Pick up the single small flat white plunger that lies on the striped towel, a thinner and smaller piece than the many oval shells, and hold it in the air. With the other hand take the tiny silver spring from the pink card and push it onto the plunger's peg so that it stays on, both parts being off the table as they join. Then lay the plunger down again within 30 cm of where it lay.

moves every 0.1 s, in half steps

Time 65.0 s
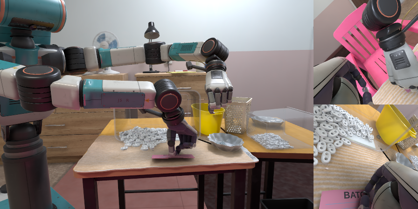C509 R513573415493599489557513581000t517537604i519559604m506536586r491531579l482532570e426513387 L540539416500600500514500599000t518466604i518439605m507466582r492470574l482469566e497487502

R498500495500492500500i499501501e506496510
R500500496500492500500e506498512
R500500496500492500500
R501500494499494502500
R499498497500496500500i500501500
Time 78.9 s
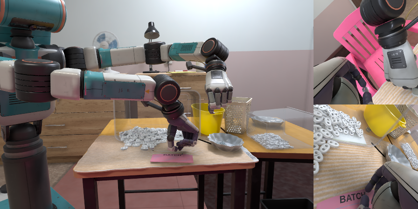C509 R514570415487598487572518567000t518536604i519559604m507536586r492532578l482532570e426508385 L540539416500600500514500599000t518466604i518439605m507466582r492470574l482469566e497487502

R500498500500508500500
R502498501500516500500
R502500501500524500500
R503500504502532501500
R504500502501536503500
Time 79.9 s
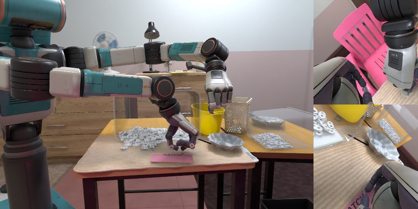C509 R515570416481598496596520522000t518536604i519559604m507536586r492532578l482532570e425508382 L540539416500600500514500599000t518466604i518439605m507466582r492470574l482469566e497487502

R503500504500534500500
R503500504499534502500
R503500504499536502500e503508512
R503500504500536500500
R503500504500534500500
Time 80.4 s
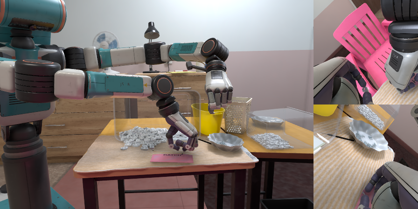C509 R516571417480598503597521488000t518536604i519559604m507536586r492532578l482532570e426509385 L540539416500600501514500599000t518466604i518439605m507466582r492470574l482469566e497487502

R501496503500532500500
R499498502500526500500
R502500501500516500500
hold
hold
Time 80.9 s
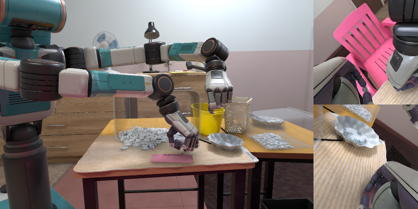C509 R516570418481598508593521469000t518536604i519559604m507536586r492532578l482532570e427509388 L540539416500600500514500599000t518466604i518439605m507466582r492470574l482469566e497487502

hold
R501500498497508496500
R502502496496516494500
R501504498498512495500e498514504
R501506498
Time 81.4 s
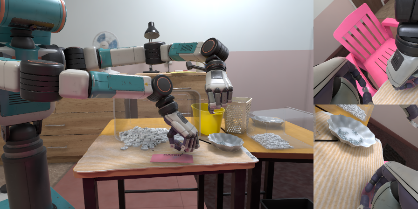C509 R517571417484599507591517462000t518536604i519559604m507536586r492532578l482532570e427510388 L540539416500600500514500599000t518466604i518439605m507466582r492470574l482469566e497487502

R498506499500502500500
R500506500
hold
R499502502
hold
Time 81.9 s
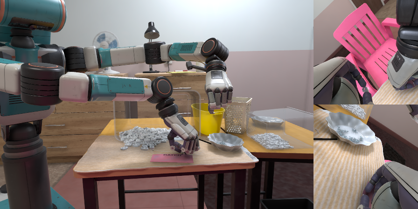C509 R517573417484599507591517461000t518536604i519559604m507536586r492532578l482532570e427511389 L540539416500600500514500599000t518466604i518439605m507466582r492470574l482469566e497487502

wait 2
R500500500
hold
R500502500
Rt499501500i500499500
Rt500505500i501496499
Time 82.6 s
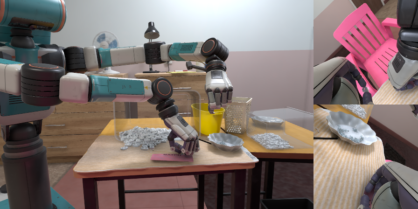C509 R517573417484599507591517461000t517537604i519559604m507536586r492532578l482532570e427511389 L540539416500600500514500599000t518466604i518439605m507466582r492470574l482469566e497487502

hold
Ri500496499
Ri500497499
hold
Rt500501500
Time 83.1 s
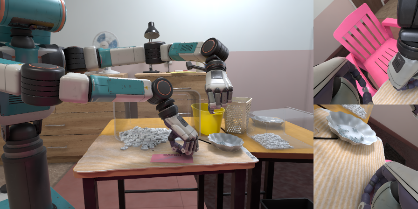C509 R517573417484599507591517461000t518541604i520554603m507536586r492532578l482532570e427511389 L540539416500600500514500599000t518466604i518439605m507466582r492470574l482469566e497487502

Rt500502500
hold
Rt500502500
Rt500500498i500498499m500500499r500499499l501500500
Rm500499496r500499496l501500497
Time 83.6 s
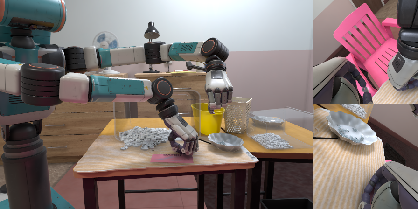C509 R517573417484599507591517461000t518542604i520554603m507536586r492531577l482532570e427511389 L540539416500600500514500599000t518466604i518439605m507466582r492470574l482469566e497487502

Rm500498496l501499497
Rm500498496r500499496l501499497
Ri500498499m500499496r500499496l501500497
Rr500499496
R498500499l501500498
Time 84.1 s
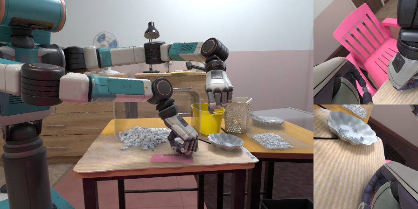C509 R517573417484599507591517461000t518541603i520553602m507534580r492530572l482531565e427511389 L540539416500600500514500599000t518466604i518439605m507466582r492470574l482469566e497487502

Rt500502499m500499499r500500498
R500502500m500499499
R500502500t501504498i501497498m500499498r500500498
R499502502m500499497r500500496l501500498
Rm500499496r500499496l501500497
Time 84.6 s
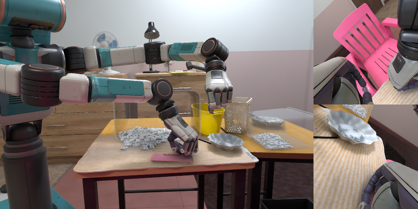C509 R517574417484599507591517461000t518541603i520553602m507533577r492530569l483531562e427512389 L540539416500600500514500599000t518466604i518439605m507466582r492470574l482469566e497487502

R500500500r499499496
Rm500500497r499500496l501500498
hold
Rm500500498
hold
R500502500r500500498
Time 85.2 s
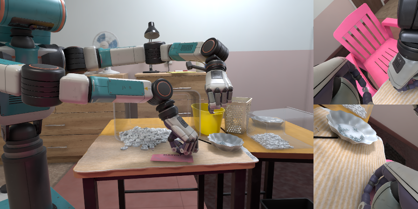C509 R517574417484599507591517461000t518541603i520553602m507533573r492529566l483531559e427512389 L540539416500600500514500599000t518466604i518439605m507466582r492470574l482469566e497487502

hold
R498504499
hold
Rt500503499
hold
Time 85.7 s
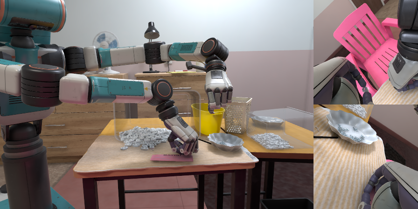C509 R517574417485599507591517461000t518541603i521553602m507533573r492529566l483531559e427512389 L540539416500600500514500599000t518466604i518439605m507466582r492470574l482469566e497487502

hold
hold
hold
R500500500
R500498500
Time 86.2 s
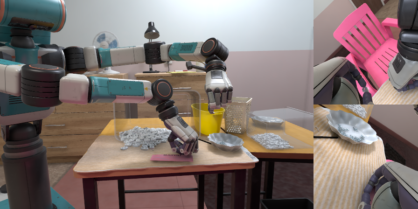C509 R517574417485599507591517461000t518541603i521553602m507533573r492529566l483531559e427512389 L540539416500600500514500599000t518466604i518439605m507466582r492470574l482469566e497487502

R498496499
R498494499
R500492500
R499492502
R499490502
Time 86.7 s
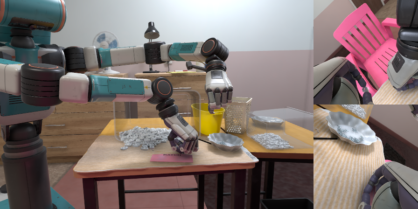C509 R517573417484599507591517461000t518541603i521552602m507533573r492529566l483531559e427511389 L540539416500600500514500599000t518466604i518439605m507466582r492470574l482469566e497487502

R500490500
R500490500
R498492499
hold
R500498500
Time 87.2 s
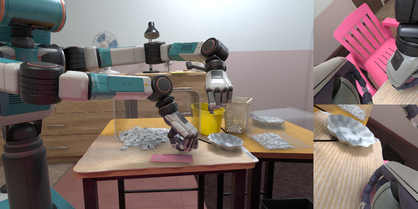C509 R517571417484599507591517461000t518541603i521552602m507533573r492529566l483531559e427510388 L540539416500600500514500599000t518466604i518439605m507466582r492470574l482469566e497487502

hold
hold
R498496499 L497498501499498502500
R498494499 L495498502500494504500
R496490500 L490496502501492507500
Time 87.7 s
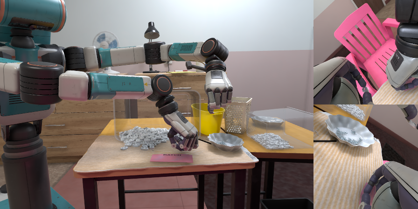C509 R517570417484599507591517461000t518541603i521552602m507533573r492529566l483531559e427510388 L540539416498600500512500599000t518466604i518439605m507466582r492470574l482469566e497487503

R494484499500498500500 L488494501500488509500
R492478498498494495500 L484494501500482513500
R488474501495488487500 L480494504500480518500
R483470498495482482500 L479492503501480521500
R480468499495478478500 L479492501501478521500
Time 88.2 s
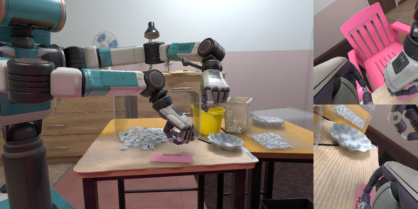C509 R514564417493600503595508469000t518541603i521552602m507533573r492529566l483531559e424508379 L535538416484599500496500600000t518466604i518439605m507466582r492470574l482469566e496487506

R479468499496478476500 L479492501501478521500
R478470500496476476500 L479492503499478520500
R477468498499476475500 L481490502499478520500
R475468497499478475500 L481490502501478521500
R473468496501478476500e463498447 L479492501501480521500e497490512
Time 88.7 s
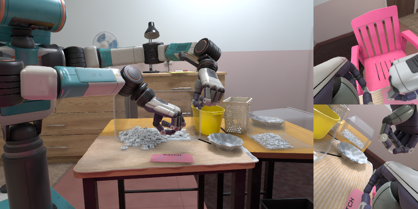C509 R509556416517599501598484491000t518541603i521552602m507533573r492529566l483531559e414508363 L529535416465594495475496597000t518466604i518439605m507466582r492470574l482469566e495487510

R472468498502478477500e460498450 L479492501502480519500e496490513
R473466496503478475500 L481490502502478519500
R472464498503478475500 L481490502501478521500
R470468497505478476500 L481490502503480521500
R471468495507478477500 L479490501503480521500
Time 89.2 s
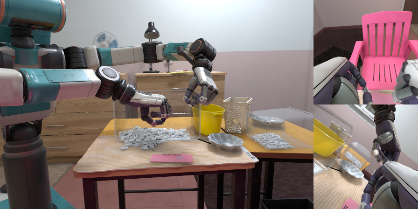C509 R502546415539592510591461510000t518541603i521552602m507533573r492529566l483531559e402509350 L523533417450586488458488590000t518466604i518439605m507466582r492470574l482469566e494486513

R471466495507478477500 L481490502501480521500
R473466496507478477500 L483490503501480521500
R473468496509478478500 L482490500503480521500
R473468496511478477500 L482490500504480520500
R474470494511478477500 L484490501502480519500
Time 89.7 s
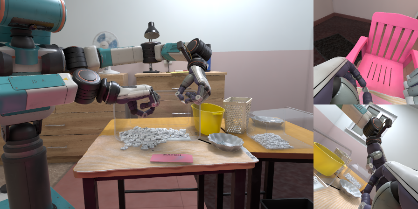C509 R495537415554580526576440524000t518541603i521552602m507533573r492529566l483531559e389514341 L518530416437575479445476580000t518466604i518439605m507466582r492470574l482469566e493486517

R474472494510478478500 L483490503501480521500
R474470494512478479500 L481490502503480521500
R476470495515478478500 L482490500503480521500
R478474496517478479500 L484488501503480521500
R479476497516478481500 L486490502504480520500
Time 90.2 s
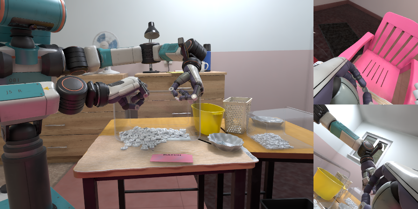C509 R489528414562563547556423530000t518541603i521552602m507533573r492529566l483531559e379518337 L513527416428561467436462567000t518466604i518439605m507466582r492470574l482469566e491486521

R480474495516478481500 L486490502504480520500
R482476496518478482500 L483490503503482521500e493496514
R484478497519480483500 L484490501503482521500e495494511
R486478498519480483500 L484490501503482521500
R487482496519478484500 L486492502505480522500
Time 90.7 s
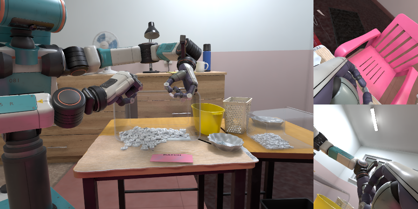C509 R484521413559542568536410525000t518541603i521552602m507533573r492529566l483531559e377522337 L508524416424548455435446553000t518466604i518439605m507466582r492470574l482469566e489486524

R490484497520478485500 L485490504505480522500
R492486498522478486500 L485490504504482520500
R494488499521480488500 L486492502506482520500
R496488500521480488500 L486492502505482522500
R498490499523480489500 L485492504503482521500
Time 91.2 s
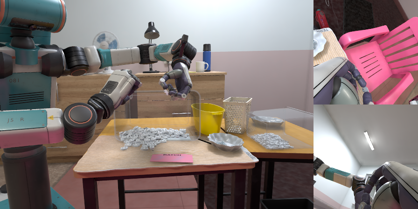C509 R481517413548520586520403512000t518541603i521552602m507533573r492529566l483531559e382526341 L504521416425534443439431538000t518466604i518439605m507466582r492470574l482469566e487487528

R503494499522480491500 L487492505505482522500
R506496501522480491500 L488492503505482522500
R506496501519482493500 L486492502506482520500
R505498503515486496500 L485492504506482520500
R504500502511492496500 L487492505505482522500
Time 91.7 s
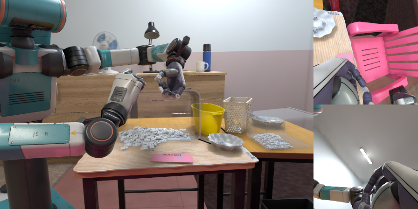C509 R482515414533500595512401496000t518541603i521552602m507533573r492529566l483531559e390531348 L501519417431522431449418525000t518466604i518439605m507466582r492470574l482469566e485488531

R504500502507496499500 L487494505504484520500
L492496503503490512500
hold
L500500500
hold
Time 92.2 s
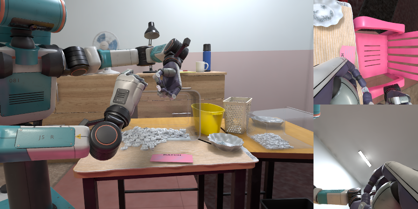C509 R483515414531497595512401493000t518541603i521552602m507533573r492529566l483531559e392532350 L499518417435517426456412519000t518466604i518439605m507466582r492470574l482469566e484489533

hold
R502498501501498503500 L500498500503500504500
R504498502502498505500 L500496500506498510500
R507496503503496512500 L501496503511494519500
R512492503505494518500 L503494504515492525500
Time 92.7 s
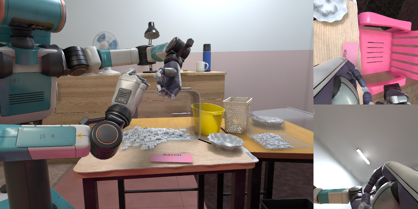C509 R484515414529497596519402491000t518541603i521552602m507533573r492529566l483531559e392531350 L500518418435515425465407512000t518466604i518439605m507466582r492470574l482469566e485488532

R516490503506494520500 L503494504517492528500e510486485
R516492503507494523500 L501496503517492528500
R513494504507494521500 L501496503517492528500
R513496504506494520500 L503496504517492530500
R514492502506494520500 L503494504517492530500
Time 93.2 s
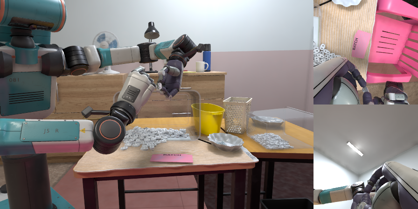C509 R488513415523496597539409487000t518541603i521552602m507533573r492529566l483531559e394528350 L500516418438509422492400494000t518466604i518439605m507466582r492470574l482469566e488485527

R513490504506494520500e504494497 L502492505517492528500e508486484
R513492504506494520500e506490496 L503494504517492528500e508490484
R514492502506494520500e506486496 L501494503517492528500
R513492504506494520500 L501494503517492528500
R513494504506494520500 L501494503517492528500
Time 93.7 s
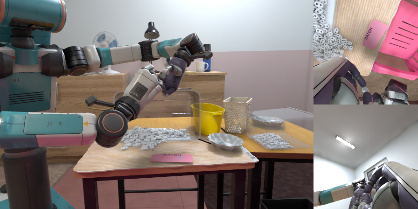C509 R492511416518495598557420485000t518541603i521552602m507533573r492529566l483531559e396525349 L501515419442506419521405478000t518466604i518439605m507466582r492470574l482469566e490483522

R514494502505494522500 L503496504517492530500
R516492503505494522500 L503494504517492530500e507504486
R513492504506494520500 L501494503517492528500
R513492504506494520500 L503494504517492528500
R513490504506494520500 L502492505516492527500
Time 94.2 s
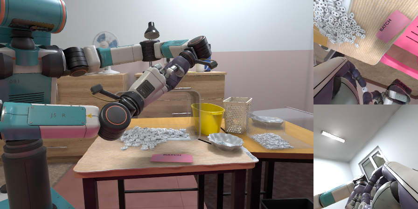C509 R496509417513493599574434485000t518541603i521552602m507533573r492529566l483531559e398521349 L502513420447505415548420466000t518466604i518439605m507466582r492470574l482469566e492483518

R513494504506494520500e504490502 L500494504517492530500e505512489
R514494502506494520500e509476504 L501496503517492530500
R514494502506494520500 L503494504517492528500e504514491
R513492504506494520500 L502492505517492528500
R514496502506494520500 L503496504517492528500e505526494
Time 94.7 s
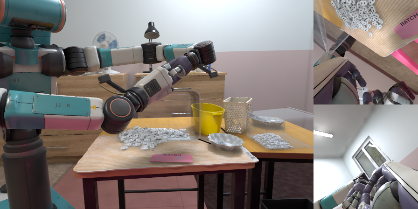C509 R500508418509489599586451487000t518541603i521552602m507533573r492529566l483531559e400515349 L503512421453505412571443459000t518466604i518439605m507466582r492470574l482469566e493486516

R512492503506494516500 L501492503514492527500e504532497
R507494503503496512500 L501496503511494523500e500532500
R505496509 L501496503508496515500
R502500514 L500498500506498510500e500516500
R501502516
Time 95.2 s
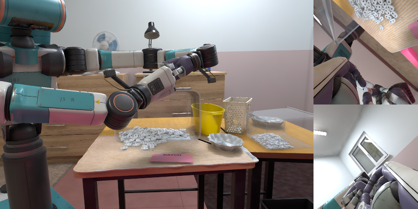C509 R502507420507488599590458488000t518541603i521552602m507533573r492529566l483531559e402512350 L504512421456506410581460457000t518466604i518439605m507466582r492470574l482469566e494493515

R501500516
R499496515
R500498513 L499498502
R501500507
R500498504
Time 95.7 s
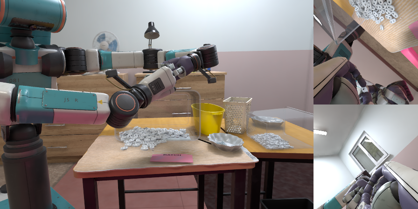C509 R502507423507488599590458488000t518541603i521552602m507533573r492529566l483531559e403513351 L504511421456506411581459457000t518466604i518439605m507466582r492470574l482469566e494494515

hold
R499500502
hold
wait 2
R499500502
R501502503
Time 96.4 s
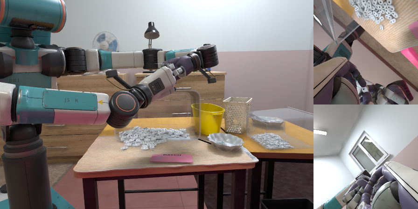C509 R502507424507488599590458488000t518541603i521552602m507533573r492529566l483531559e403514352 L504511421456506411581459457000t518466604i518439605m507466582r492470574l482469566e494494515

R503502504
R502504501
R502504501
R502502501502500501500
R499500502
